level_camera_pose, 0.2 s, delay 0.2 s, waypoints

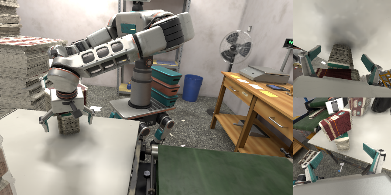R -382 305 764, 41 50 -76, -88 0 -48, 144. L -275 386 568, -18 93 33, -88 0 -48, 144. Camera 413, 3 38 92, 100 -9 0
R405576441541550424412500452144 L431596392482593533412500452144

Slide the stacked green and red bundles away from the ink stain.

L431596392482593532412500452100
